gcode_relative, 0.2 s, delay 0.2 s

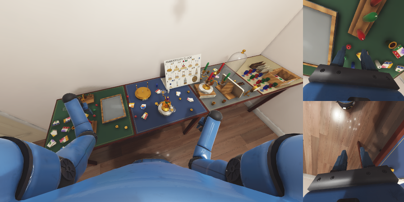R 394 -406 824, 0 0 -100, 66 75 0, 41. L 506 525 873, 2 -1 -100, -45 89 -1, 47. Base. Head -1 54. Camera 103 -1 1621, 58 -1 -81, -1 -100 0

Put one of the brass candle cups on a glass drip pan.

T2 G91 G1 X-33.5 Y39.0 Z-11.8 A-0.3 B0.4 C8.9 S46.5
